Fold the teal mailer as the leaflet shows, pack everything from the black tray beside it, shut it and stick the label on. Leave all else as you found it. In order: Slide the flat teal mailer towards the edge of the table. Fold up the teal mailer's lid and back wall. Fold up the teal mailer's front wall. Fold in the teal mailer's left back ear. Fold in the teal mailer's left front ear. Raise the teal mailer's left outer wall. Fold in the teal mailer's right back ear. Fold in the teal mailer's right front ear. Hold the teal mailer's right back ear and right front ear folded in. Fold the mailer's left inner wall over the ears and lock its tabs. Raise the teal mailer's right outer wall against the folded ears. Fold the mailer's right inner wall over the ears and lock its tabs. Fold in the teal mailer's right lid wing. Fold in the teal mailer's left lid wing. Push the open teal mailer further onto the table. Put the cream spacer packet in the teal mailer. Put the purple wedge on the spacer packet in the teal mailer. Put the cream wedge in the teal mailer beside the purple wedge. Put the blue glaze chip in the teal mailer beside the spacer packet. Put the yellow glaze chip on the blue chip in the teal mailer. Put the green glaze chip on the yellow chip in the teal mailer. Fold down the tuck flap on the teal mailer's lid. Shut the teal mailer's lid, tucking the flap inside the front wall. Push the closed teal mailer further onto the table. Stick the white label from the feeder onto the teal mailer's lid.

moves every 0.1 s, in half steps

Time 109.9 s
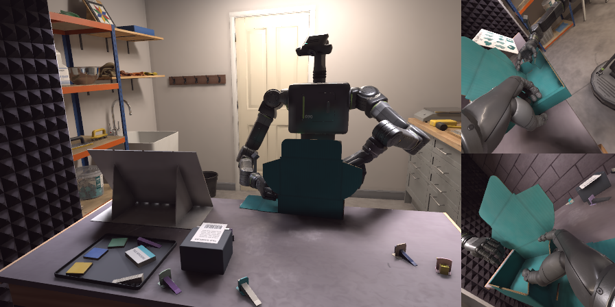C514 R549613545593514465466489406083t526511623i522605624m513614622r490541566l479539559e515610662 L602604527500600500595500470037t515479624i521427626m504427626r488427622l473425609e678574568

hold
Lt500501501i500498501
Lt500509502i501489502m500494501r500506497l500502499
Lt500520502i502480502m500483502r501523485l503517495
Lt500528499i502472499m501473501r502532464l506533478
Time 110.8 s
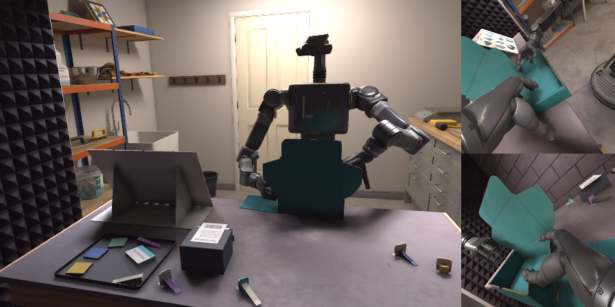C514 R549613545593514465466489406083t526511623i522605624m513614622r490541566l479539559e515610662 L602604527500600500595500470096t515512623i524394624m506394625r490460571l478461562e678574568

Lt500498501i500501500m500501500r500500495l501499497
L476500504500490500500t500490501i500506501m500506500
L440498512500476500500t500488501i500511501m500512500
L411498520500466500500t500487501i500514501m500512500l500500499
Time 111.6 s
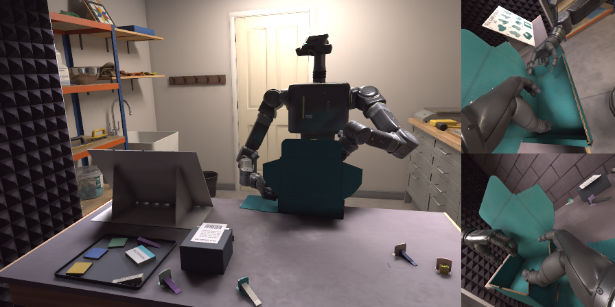C514 R549613545593514465466489406083t526511623i522605624m513614622r490541566l479539559e515610662 L579606533500600500600500503067t515496625i524415626m506414625r490460566l479461560e667577568

L473584504t500494499m500503500e491532518
L494600499t500497500i500504500m500505500r500499499
L501592498t501480499i499512499m500512498r500500497l500500498
R503510504 L501570498t500498500i500501500m501500500r500499500l501500500
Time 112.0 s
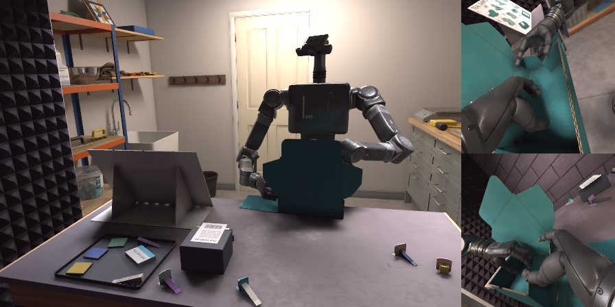C514 R549613545593514465466489406083t526511623i522605624m512614622r490541566l479539559e515610662 L577624533500600500600500506046t515484625i523423625m506423624r490460565l478461559e666584572

R503484504 L501552498t501488498i500504499m500503499r500500499l500500499
R496470504506496505500 L498532499t500507500i501494500m500494501r500500501l500500501
R486466506502490514500 L504528502t499505500i500495500r500500501
R476472508499486524500 Lt498505501i500494501m500495501
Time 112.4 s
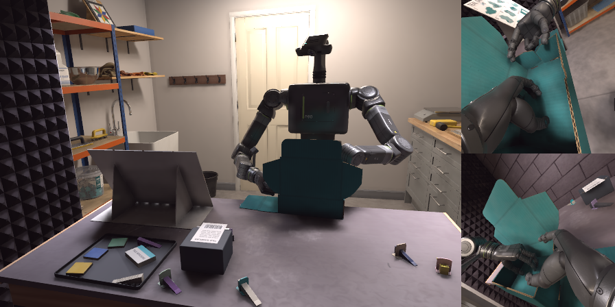C514 R547608547593520469471489405086t516507623i521606624m504611623r490541566l479539559e509606662 L576626533500600500600500506050t516486624i523422625m506420625r490460566l478461559e665585573

R470482510497482528500 L506526501t498506501i500493501m500495501
R468488511497482532500 Li501492501m500495501
R468492511496480534500 Lt498507500i501492500
R468492511495480536500 Li501492500m500496501
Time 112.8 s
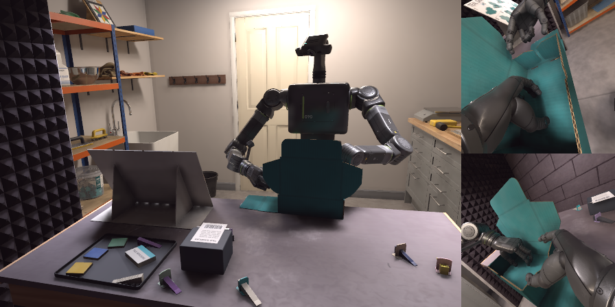C514 R541606550589540480486482403086t516507623i521606624m504611624r490541566l479539559e501600660 L576626533500600500600500506054t516487624i524418625m506418625r490460566l478461559e665585573

R468492511496480534500 Lt498507500i501492500
R470490512496482534500 Lt498507500
R472490511496482534500e462460490
R472490511495482536500e465460489 Lt497507500
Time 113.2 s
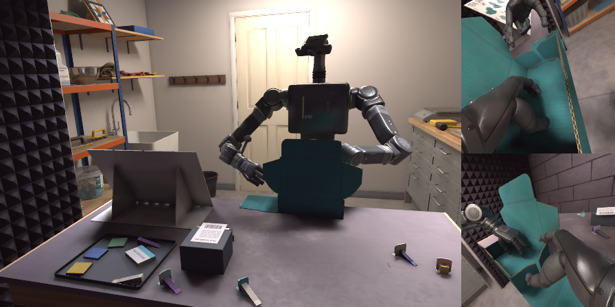C514 R535606553580559489504478403086t516507623i521606624m504611624r490541566l479539559e494593658 L576626533500600500600500506056t516488624i524415625m506418625r490460566l478461559e665585573

R471492512495480536500 Lt497508500i500498500m500495501
R471492512495480536500
R472492511496480534500 Li500499500
R479492507498486526500 Lm501494501
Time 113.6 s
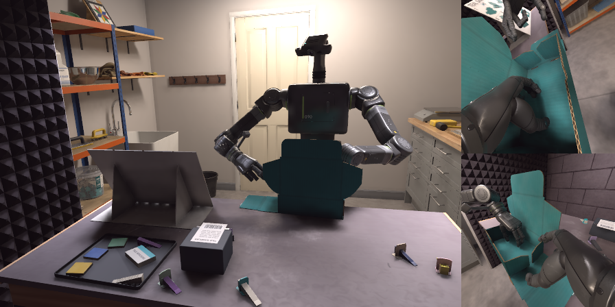C514 R528605556565576496522477405086t516507623i521606624m504611624r490541566l479539559e489586656 L576626533500600500600500506057t516488624i524415625m506418625r490460566l478461559e665585573

R489498504500492513500 Li499500500
R500500500500498504500 Lt497509500
Li499500500
Lt496509501i499501501
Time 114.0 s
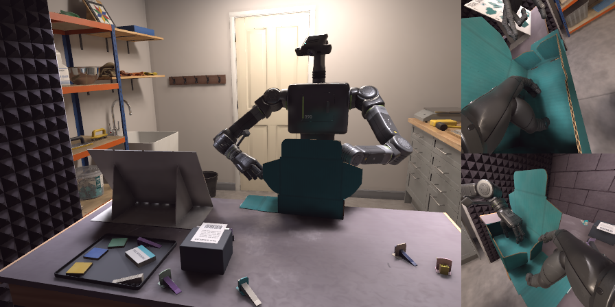C514 R527605556562579497524478405086t516507623i521606624m504611624r490541566l479539559e488585656 L575626533500600500600500506058t515489624i524415625m506417625r490460566l478461559e665585573

hold
Li500501500
R504500497 Lt498502500m500499501
Lt500485498i500506499m499508499r500500498l501500499
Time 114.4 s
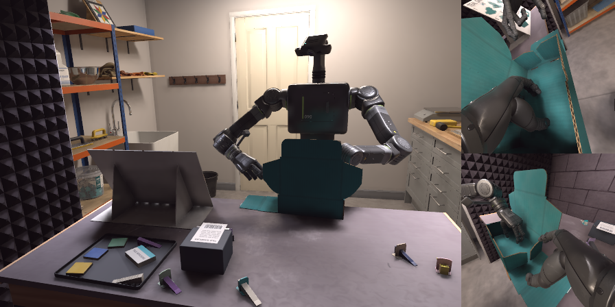C514 R527605556562579497524478405086t516507623i521606624m504611624r490541566l479539559e488585656 L575626533500600500600500506059t515489625i523417625m507414625r490460566l478461559e665585572

Lt502468493i499515499m499517497r500500497l501500497
Lt503457487i499520497m499524494
R502500496 Lt502468492i499515498m500514497r500500497
Lt499521504i501500501m500491503r500500502l500500502
